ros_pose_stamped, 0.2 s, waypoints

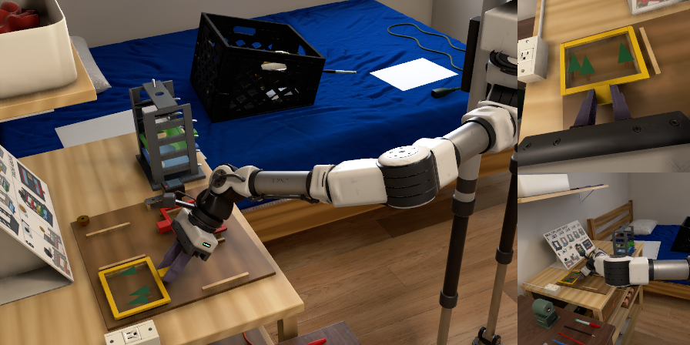R 871 -366 30, 65 -20 -73, -30 -95 -1, 24. Base. Camera 1382 549 878, -55 -65 -52, -74 67 -5
pose: {position: {x: 0.8706, y: -0.3662, z: 0.0299}, orientation: {x: 0.919, y: -0.141, z: 0.363, w: 0.052}}
gripper: {position: 0.0237}
base: {forward: 0.0000, left: 0.0000, turn_left: 0.000}

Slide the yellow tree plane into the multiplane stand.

gripper: {position: 0.0000}
base: {forward: 0.0000, left: 0.0003, turn_left: 0.000}
